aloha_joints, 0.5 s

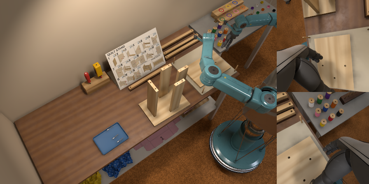R joints 87 35 -82 94 -97 89 -38, 507 -119 1016, -3 65 -76, 12 -75 -65, 96, tips 16 -12 123, 21 106 124, 4 106 126. L joints 103 23 -100 79 -71 76 -5, 541 49 1053, 27 -69 -67, 45 -53 72, 96, tips 15 12 123, 21 -106 124, 4 -107 125. Torso joints 348. Base. Camera 27 1111 2397, 39 -33 -86, -68 -74 -2
[1.805, 0.403, -1.741, 1.387, -1.243, 1.319, -0.094, 1.00, 0.015, 0.012, 0.123, 0.021, -0.106, 0.124, 0.004, -0.107, 0.125, 1.525, 0.612, -1.429, 1.648, -1.693, 1.558, -0.661, 1.00, 0.016, -0.012, 0.123, 0.021, 0.106, 0.124, 0.004, 0.106, 0.126, 0.348, 0.000, 0.000, 0.000]

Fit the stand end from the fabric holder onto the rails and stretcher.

[1.778, 0.417, -1.780, 1.374, -1.335, 1.342, -0.374, 1.00, 0.015, 0.012, 0.123, 0.021, -0.106, 0.124, 0.004, -0.106, 0.126, 1.484, 0.555, -1.479, 1.602, -1.742, 1.581, -0.438, 1.00, 0.015, -0.012, 0.124, 0.020, 0.105, 0.124, 0.004, 0.106, 0.126, 0.348, 0.000, 0.000, 0.000]
